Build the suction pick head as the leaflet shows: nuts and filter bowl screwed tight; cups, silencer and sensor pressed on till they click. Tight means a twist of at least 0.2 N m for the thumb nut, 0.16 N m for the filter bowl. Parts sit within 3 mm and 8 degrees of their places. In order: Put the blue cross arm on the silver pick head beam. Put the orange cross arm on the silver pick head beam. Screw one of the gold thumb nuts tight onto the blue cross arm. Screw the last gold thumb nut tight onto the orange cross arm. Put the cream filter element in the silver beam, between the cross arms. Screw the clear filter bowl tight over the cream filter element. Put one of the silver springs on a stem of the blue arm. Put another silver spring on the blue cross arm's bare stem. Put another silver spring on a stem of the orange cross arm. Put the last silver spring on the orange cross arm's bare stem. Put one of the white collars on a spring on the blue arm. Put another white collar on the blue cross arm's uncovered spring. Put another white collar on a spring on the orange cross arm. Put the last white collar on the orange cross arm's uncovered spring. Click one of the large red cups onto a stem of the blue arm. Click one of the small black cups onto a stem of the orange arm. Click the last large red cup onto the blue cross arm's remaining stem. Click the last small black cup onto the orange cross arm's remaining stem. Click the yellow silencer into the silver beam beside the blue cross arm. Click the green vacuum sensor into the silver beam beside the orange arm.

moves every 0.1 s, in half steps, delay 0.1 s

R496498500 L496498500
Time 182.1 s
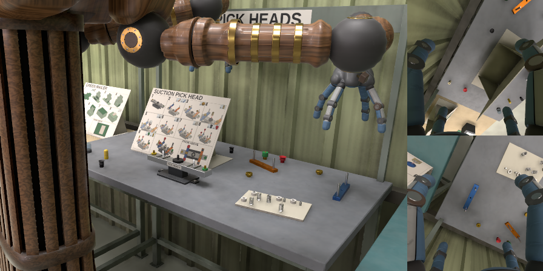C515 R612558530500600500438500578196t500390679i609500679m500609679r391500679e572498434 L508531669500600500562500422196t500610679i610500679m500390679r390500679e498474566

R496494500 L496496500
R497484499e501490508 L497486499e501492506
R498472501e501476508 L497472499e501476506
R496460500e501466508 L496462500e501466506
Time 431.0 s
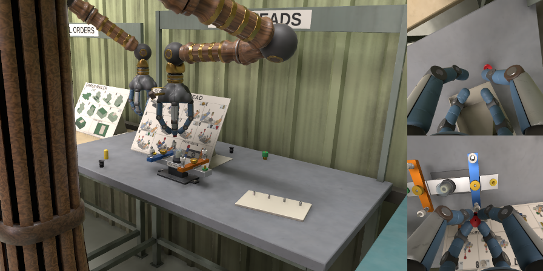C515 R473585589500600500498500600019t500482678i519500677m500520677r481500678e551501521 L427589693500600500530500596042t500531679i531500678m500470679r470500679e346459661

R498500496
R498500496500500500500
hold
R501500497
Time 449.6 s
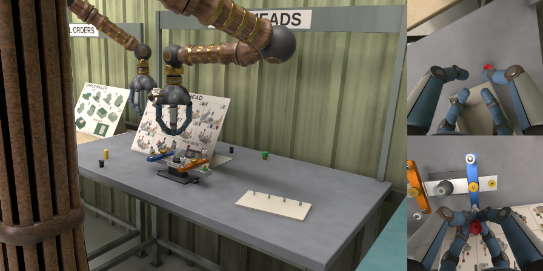C515 R472586589500600500498500600008t500487676i514501675m501515675r487499675e551501522 L427589693500600500530500596042t500531679i531500678m500470679r470500679e346459661

hold
R496492500
R488484503
R477482508
R464486514
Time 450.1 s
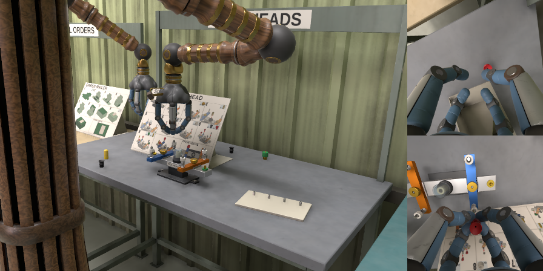C515 R471584590500600500498500600008t500487676i514501675m501515675r487499675e550501524 L427589693500600500530500596042t500531679i531500678m500470679r470500679e346459661

R453492517
R446496522e466504552
R439496525e460504557
R435498527e455508557
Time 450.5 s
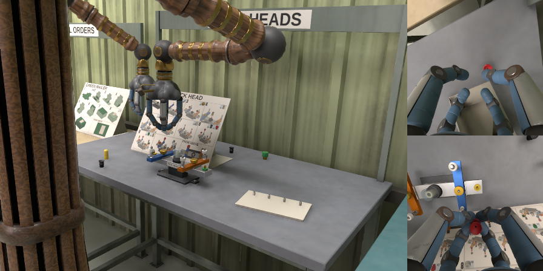C515 R460582595500600500498500600008t500487676i514501675m501515675r487499675e542502536 L427589693500600500530500596042t500531679i531500678m500470679r470500679e346459661

R435506527e451514552
R437516526t499507496e449516549
R444532523t499507496
R454546519t499507496
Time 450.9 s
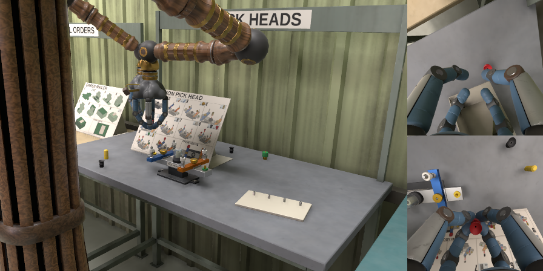C515 R445585602500600499498501600008t500487676i514501675m501515675r487499675e531506547 L427589693500600500530500596042t500531679i531500678m500470679r470500679e346459661

R466558513t499507496
R476564506t499507496e470530507
R484568503t499507496e475528502
R490568502t499507496e479530498
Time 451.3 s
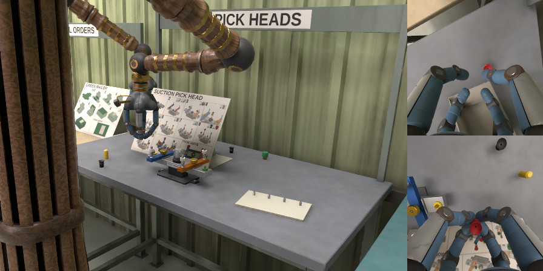C515 R438599605500600499498501600008t500487676i514501675m501515675r487499675e524513549 L427588693500600500530500596042t500531679i531500678m500470679r470500679e346459661

R496562500t499507496e482530495
R499554498t499507496e486526493
R501546497t499507496e489520494
R500538496t499507496
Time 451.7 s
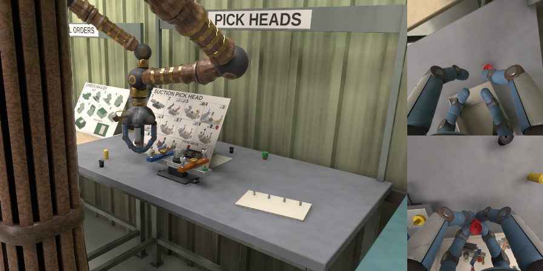C515 R437613605500600499498501600008t500487676i514501675m501515675r487499675e520518548 L427589693500600500530500596042t500531679i531500678m500470679r470500679e346459661

R500530496t499507496
R501520497t499507496
R501510497t499507496
Rt499507496
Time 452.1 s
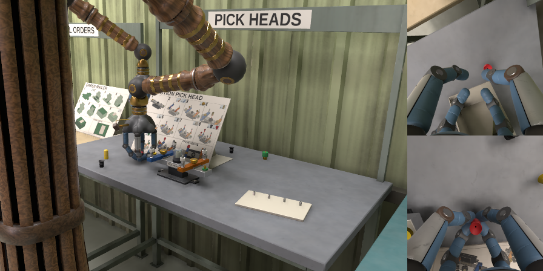C515 R437619605500600500497500600008t500487676i514501675m501515675r487499675e519521547 L427589693500600500530500596042t500531679i531500678m500470679r470500679e346459661

Rt499507496
Rt499507496
Rt499505497i493500496m497488493r511502494
Rt500502499i498500499m499496498r504501498
Rt500499500i501500500m500501500r499500500
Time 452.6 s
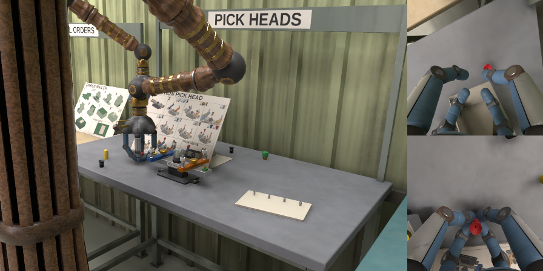C515 R437619605500600500498500600009t500487676i514501675m501515675r487499675e519521547 L427589693500600500530500596042t500531679i531500678m500470679r470500679e346459661

Rt500499500i501500500m500501500r499500500
Rt500498500i502500500m500501500r498500500
Rt500498500i502500500m500502500
Rt500497499i502500499m500502499r498501499
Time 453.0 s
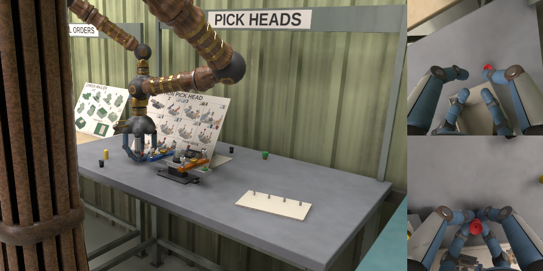C515 R437619605500600500498500600014t500485676i517501676m501518676r484498675e519521547 L427589693500600500530500596042t500531679i531500678m500470679r470500679e346459661

Rt500498500i502500500m499502499
Rt500499500i501500500
Rt500497502i502500502m499502502r497500502
Rt500495502i504499502m500503502r495500503
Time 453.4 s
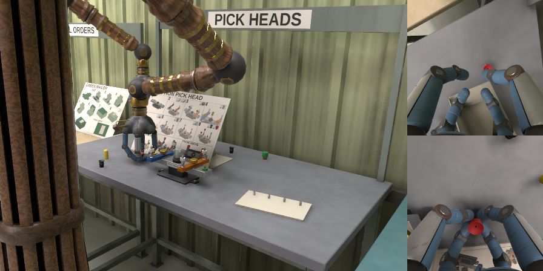C515 R437619605500600500498500600018t500482676i519501676m500520675r483499675e519521547 L427589693500600500530500596042t500531679i531500678m500470679r470500679e346459661

Rt500494503i504499503m500503503r495501504
Ri504499502m500503502r496501503
Rr497501502
Rr498500500
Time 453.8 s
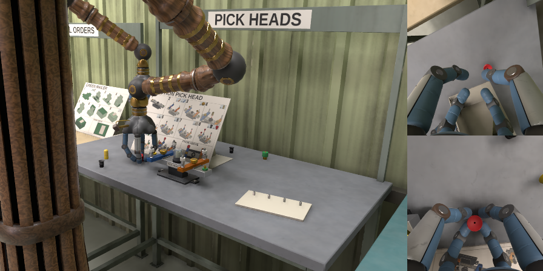C515 R437619605500600500498500600026t500477679i523500678m500523678r477500679e519521547 L427589693500600500530500596042t500531679i531500678m500470679r470500679e346459661

Rt500498500
hold
hold
R502498499
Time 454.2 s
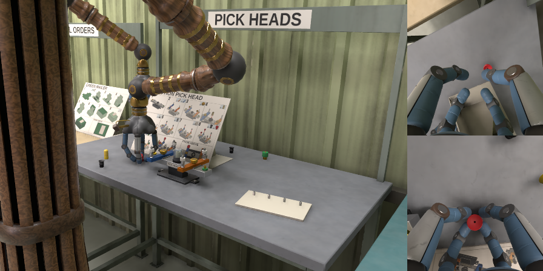C515 R437619605500600500498500600028t500476678i523500679m500523679r476500678e519521547 L427589693500600500530500596042t500531679i531500678m500470679r470500679e346459661

R503498503i501500500
R506498504
R505498502
R505498502
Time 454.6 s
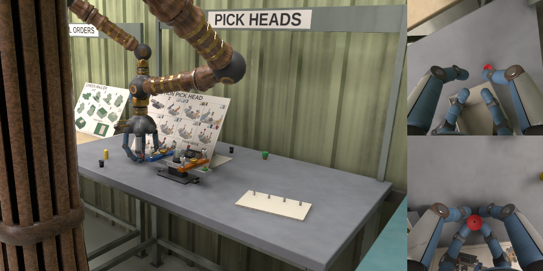C515 R438619606500600500498500600029t500475679i524500679m500523679r476500678e519521547 L427589693500600500530500596042t500531679i531500678m500470679r470500679e346459661

R505498502m500501500
hold
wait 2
R500498496t500495500i506500500m500506500r494500500
hold
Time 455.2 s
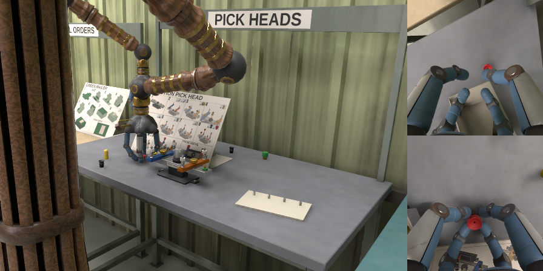C515 R439619607500600500498500600030t500475679i524500679m500524679r476500678e519520547 L427589693500600500530500596042t500531679i531500678m500470679r470500679e346459661

R500496496
hold
R501494497
R501490497
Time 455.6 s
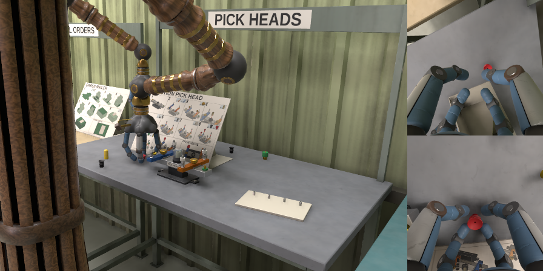C515 R439618607500600500498500600040t500470679i530500679m500530679r470500678e520520547 L427589693500600500530500596042t500531679i531500678m500470679r470500679e346459661

R501488497
R501488497
hold
hold
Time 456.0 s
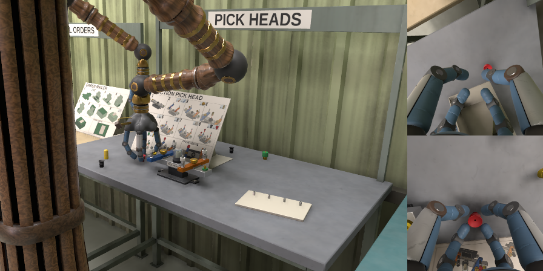C515 R439616607500600500498500600040t500470679i530500679m500530679r470500678e520519547 L427589693500600500530500596042t500531679i531500678m500470679r470500679e346459661

R499498498
hold
hold
hold
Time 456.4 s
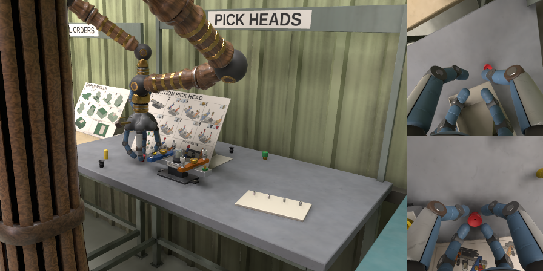C515 R439616607500600500498500600040t500471679i530500679m500530679r470500678e520519547 L427589693500600500530500596042t500531679i531500678m500470679r470500679e346459661

Rt500504500i496500500m500496500r504500500
hold
Rt500504500i495500500m500496500r504500500
Rt500504500i495500500m500495500r504500500
Rt500504500i495500500r504500500
Rt500504500i495500500m500495500r504500500
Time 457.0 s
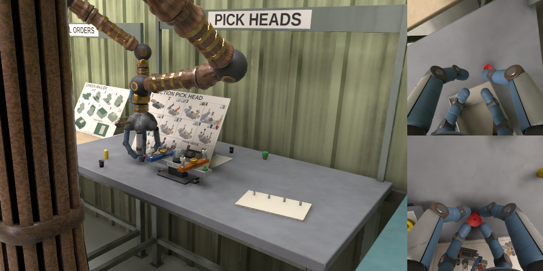C515 R439616607500600500498500600030t500476679i525500679m500525679r475500679e520519547 L427589693500600500530500596042t500531679i531500678m500470679r470500679e346459661

Rt500505500i495500500m500495500r505500500
Rt500501499i498500499m500498499r501500499
Rt500506497i491500495m500491495r509500495
Rt500511493i483500490m500483490r517500490
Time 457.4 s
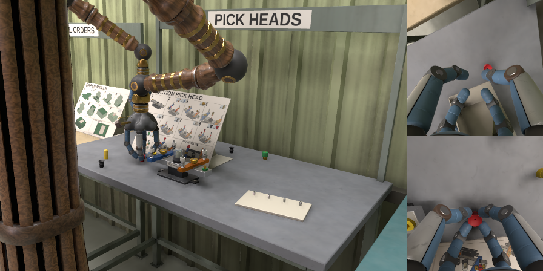C515 R439616607500600500498500600026t500478679i522500679m500523680r476500679e520519547 L427589693500600500530500596042t500531679i531500678m500470679r470500679e346459661

Rt500515491i479500487m500478487r522500487
Rt500514492i480500488m500480488r521500488
R500488496i481500489r520500489e502490505
R500472496i482500490m500481490e506484508
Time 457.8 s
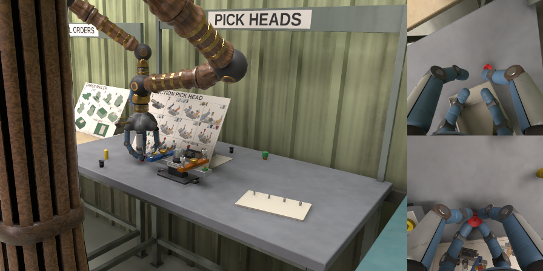C515 R439616607500600500498500600021t500480677i519500677m500520677r479500677e521519547 L427589693500600500530500596042t500531679i531500678m500470679r470500679e346459661

R501454497e510478509
R503438497t500511494
R506424495
R511416491e522462505
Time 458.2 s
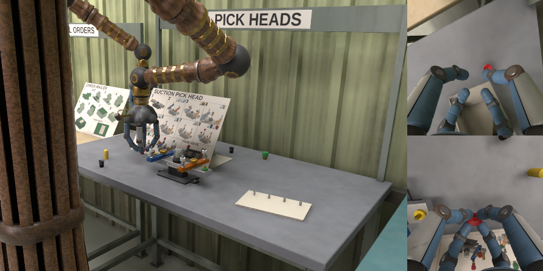C515 R439604607500600500498500600019t500481677i518499677m500519677r480500677e524513548 L427589693500600500530500596042t500531679i531500678m500470679r470500679e346459661

R522412486e530458500
R537414479e541458488
R554432469498498501500e551464471
R572456459498496501500e558472452
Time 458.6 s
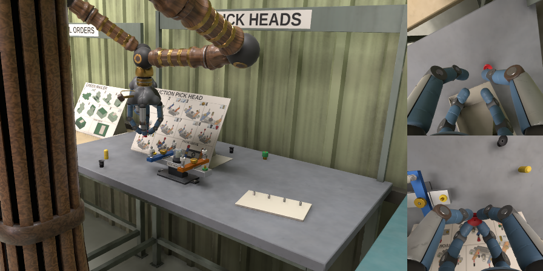C515 R445586603500600501497499600019t500481677i518499677m500519677r480500677e534504544 L427589693500600500530500596042t500531679i531500678m500470679r470500679e346459661

R581478455499496498500e562480437
R584494452499496498500e558484433
R577502457e550486434
R566508462498498501500e539490441
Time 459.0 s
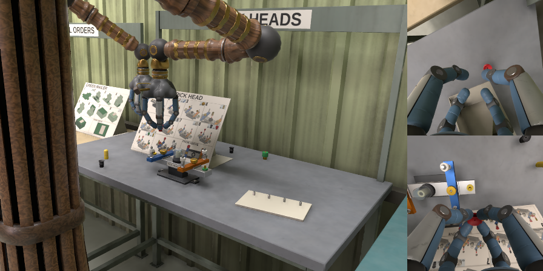C515 R463582594500600501494499600019t500481677i518499677m500519677r480500677e547500529 L427589693500600500530500596042t500531679i531500678m500470679r470500679e346459661

R549514472
R528522483
R512520492499498498500
hold
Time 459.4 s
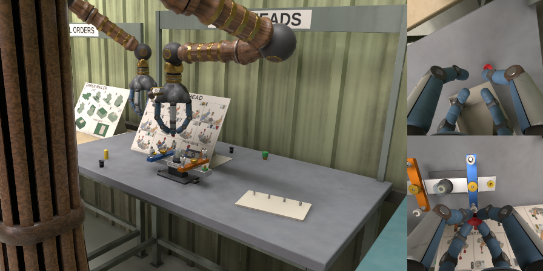C515 R472585589499600500493500600019t500481677i518499677m500519677r480500677e551501522 L427589693500600500530500596042t500531679i531500678m500470679r470500679e346459661

hold
hold
hold
R500502496
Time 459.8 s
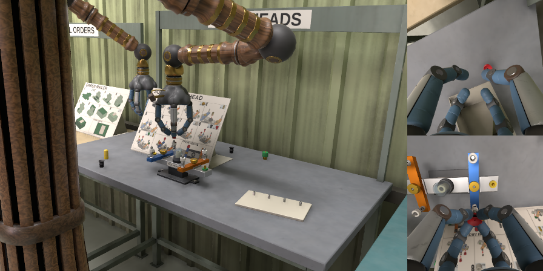C515 R472586589500600500493500600019t500481677i518499677m500519677r480500677e551501522 L427589693500600500530500596042t500531679i531500678m500470679r470500679e346459661

R500506496i484501491m501483491
R500506496
R500506496
R501506497
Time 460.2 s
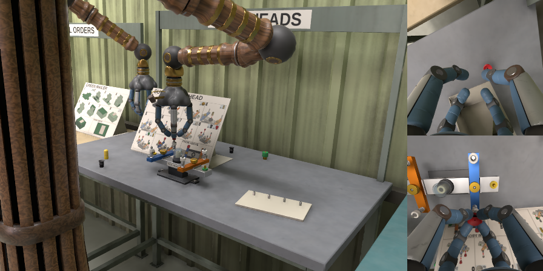C515 R472588589500600500493500600019t500481677i518499677m500519677r480500677e551502522 L427589693500600500530500596042t500531679i531500678m500470679r470500679e346459661

R501506497
hold
hold
hold
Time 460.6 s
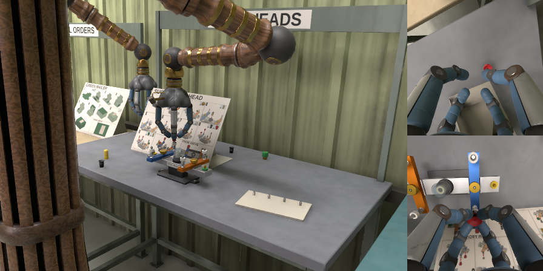C515 R472588589500600500493500600020t500480677i519500677m500520678r479500677e551502522 L427589693500600500530500596042t500531679i531500678m500470679r470500679e346459661

hold
R500502496
R498506496
R498508496
R501508497t500513493i482500490m500481489
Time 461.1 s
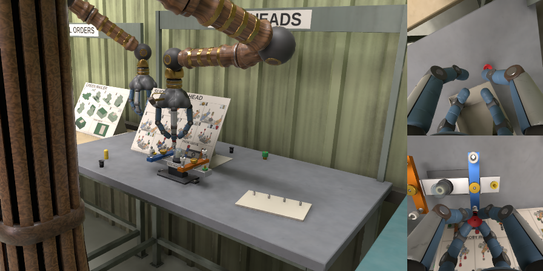C515 R472590589500600500493500600022t500480678i520500678m500521678r478500678e550503522 L427589693500600500530500596042t500531679i531500678m500470679r470500679e346459661

R501508497
R501512497
hold
Ri480500489m500480489
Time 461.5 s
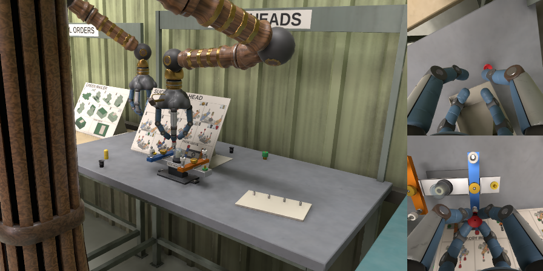C515 R472590589500600500493500600023t500479678i520500678m500521678r478500678e550503521 L427588693500600500530500596042t500531679i531500678m500470679r470500679e346459661

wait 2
R500504496
R500500496
R501496497
R500494496
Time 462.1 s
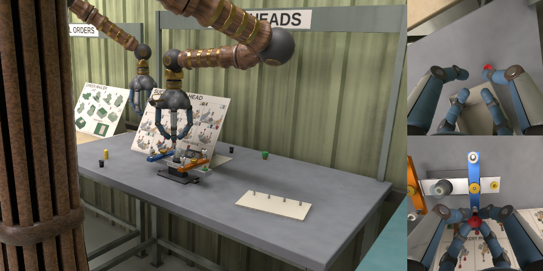C515 R472590589500600500493500600023t500479678i520500678m500521678r478500678e550503521 L427589693500600500530500596042t500531679i531500678m500470679r470500679e346459661

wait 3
R501496497t500507497i490500495m500489495r511500495
R501498497t500499500i499500500m500499500r501500500
Ri501500500m500501500r499500500
Rt500499500i501500500m500502500r499500500
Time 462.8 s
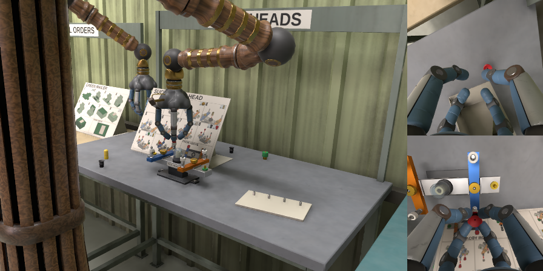C515 R472590589500600500493500600026t500478679i522500679m500523679r477500679e550503521 L427588693500600500530500596042t500531679i531500678m500470679r470500679e346459661

Rt500499499i502500499m500502499r498500499
R501498497t500498499i502500499m500502499r498500499
R503480497t500496499i503500499m500503499r497500499
R508462494t500497500i502500500m500502500r498500500e511476500
R534464492i502500500e522470481
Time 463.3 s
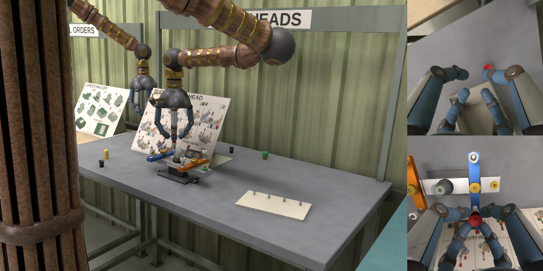C515 R473587589500600500493500600032t500474678i525500678m500526678r474500678e552500521 L427589693500600500530500596042t500531679i531500678m500470679r470500679e346459661

R564478487500498500500t500499501i502500501m500501501r499500501e530472458
R586486481498496501500t500499501i502500501m500501501r499500501e535472441
R598490480498496501500i502500501r499500501e535472432
R603496480500496500500m500501500e531472432
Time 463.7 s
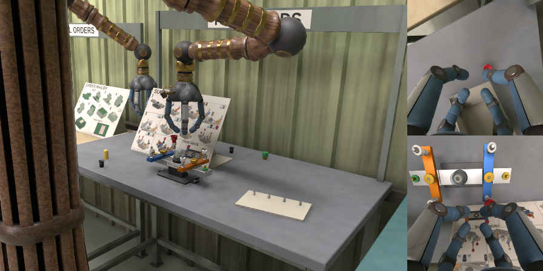C515 R488582586500600500491500600036t500472679i527500678m500527679r472500679e559494508 L427588693500600500530500596042t500531679i531500678m500470679r470500679e346459661

R601498481500496500500e528470435
R601500481500496500500
R600504484500494500500
R602508492501494497500
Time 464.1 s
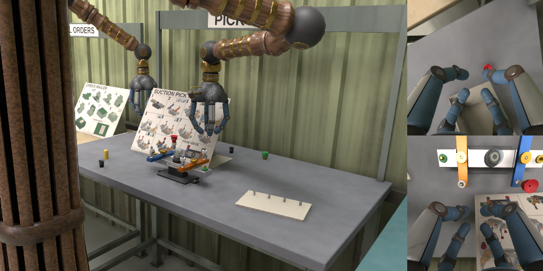C515 R511582582499600500487500599036t500472679i528500679m500528679r472500679e564489493 L427589693500600500530500596042t500531679i531500678m500470679r470500679e346459661

R600512504501494497500
R590522526500492500500e502492504
R578530548500490500500e495500533
R569536561499488498500e488512551
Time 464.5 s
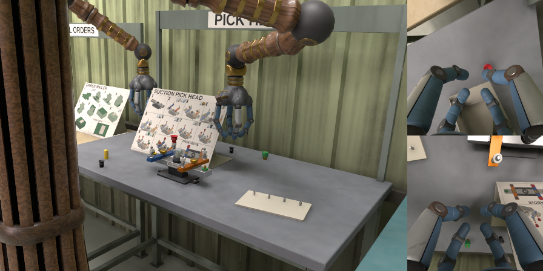C515 R532586586499600500481500598037t500472679i528500679m500528679r472500679e565487492 L427588693500600500529500596042t500531679i531500678m500470679r470500679e346459661

R561540569501488497500e483520560
R549542575501488497500e477524571
R535544579502486499500e470526581
R519542586504488498500e463526589
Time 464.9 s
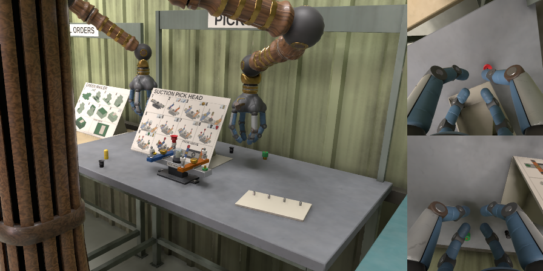C515 R545596602499600499471501596037t500472679i528500679m500528679r472500679e560492507 L427589693500600500530500596042t500531679i531500678m500470679r470500679e346459661

R504540592503488497500
R491538594503488497500
R482538593503490497500
R473534591501492497500t500499500
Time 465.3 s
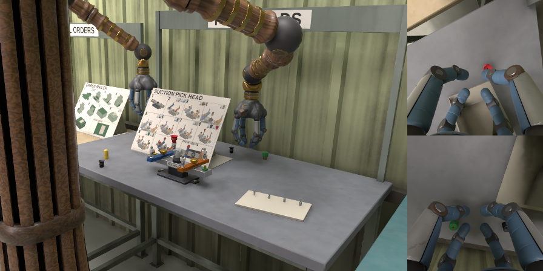C515 R547605623499600499462500593037t500472679i528500679m500528679r472500679e549498528 L427589693500600500530500596042t500531679i531500678m500470679r470500679e346459661

R463526584e425516597
R450510566504506498500e441508574
R443496545504514498500e457504550
R453498523503514497500
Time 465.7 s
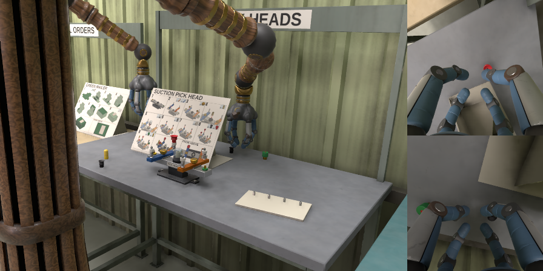C515 R538610640499600499463500593037t500471679i528500679m500528679r472500679e537500544 L427589693500600500530500596042t500531679i531500678m500470679r470500679e346459661

R468504508501510497500
R485504500502506499500
R495500498
R498498496501500502500
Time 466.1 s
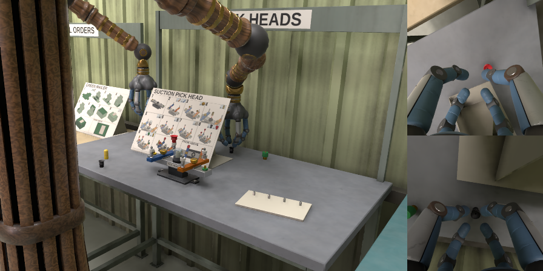C515 R533610643501600500470500595037t500471679i528500679m500528679r472500679e535500545 L427589693500600500530500596042t500531679i531500678m500470679r470500679e346459661

hold
hold
hold
hold
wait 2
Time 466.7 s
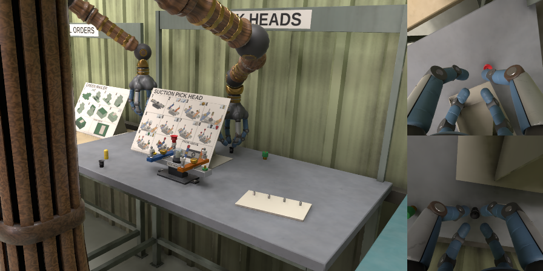C515 R532610643500600500469500595037t500471679i528500679m500528679r472500679e535500545 L427589693500600500530500596042t500531679i531500678m500470679r470500679e346459661

hold
R498508496t500501499i498500499m500499499r502500499
R498516496t500505498i493500497m500493497r507500497
R498518496t500501500i498500500m500499500r502500500
R501514497t500504498i493500497m500493497r507500497
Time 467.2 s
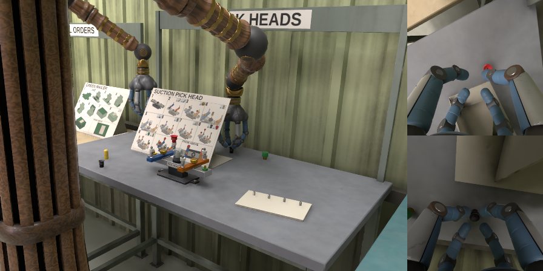C515 R532613643500600500470500595031t500474677i524500677m500524677r476500677e534502545 L427589693500600500530500596042t500531679i531500678m500470679r470500679e346459661

R501510497t500508497i489500495m500489495r512500495
R501508497t500499500i501500500m500501500r500501500
Rt500501500i498500500m500499500r502500500
Rt500495503i508500504m500508505r492500504
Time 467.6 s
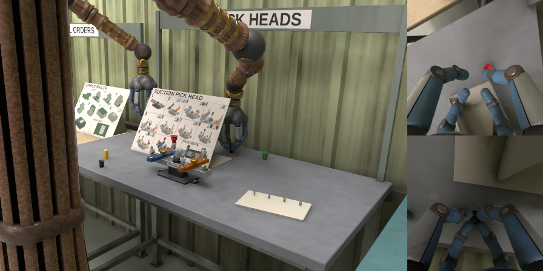C515 R532615643500600500469500595023t500477676i520500675m500520675r480500676e533503546 L427589693500600500530500596042t500531679i531500678m500470679r470500679e346459661

Ri506500503r493500503
Rr494500502
Rt500501501i499500501m500499501r502500501
Rt500504500i496500500m500494500r505500500
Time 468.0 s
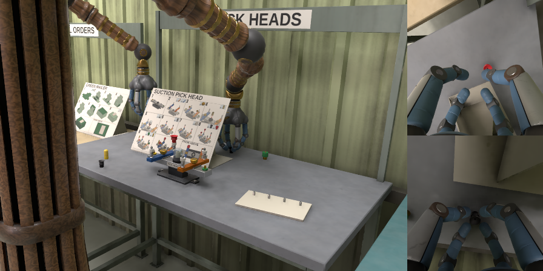C515 R532616643500600500469500595032t500474679i526500679m500526679r474500679e533504546 L427589693500600500530500596042t500531679i531500678m500470679r470500679e346459661

Rt500505500i495500500
Rt500505500i495500500m500494500r506500500
Rt500505500i495500500m500494499r505500500
Rt500505500i495500500m500494500r506500500
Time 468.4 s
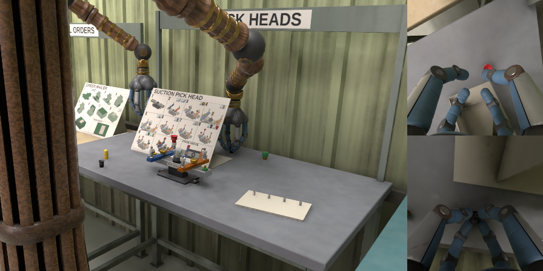C515 R532616643500600500469500595021t500480679i520500679m500520680r480500680e533504546 L427589693500600500530500596042t500531679i531500678m500470679r470500679e346459661

Rt500500499i494500500m500499499r501500499
Rt500505497i492500496m500491495r509500495
Rt500510494i485500491m500484490r516500490
hold
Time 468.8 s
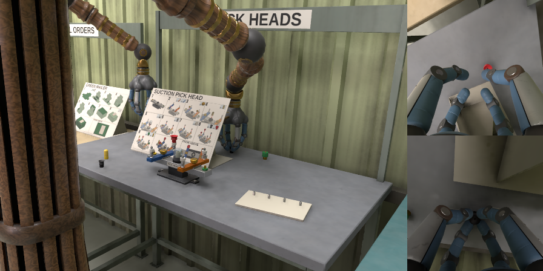C515 R532616643500600500470500595018t500481678i518500679m500518679r482500679e533504546 L427589693500600500530500596042t500531679i531500678m500470679r470500679e346459661

R500496496r515500492
R502482495500498500500
R507474490500496500500
R523490477500488500500m499486493
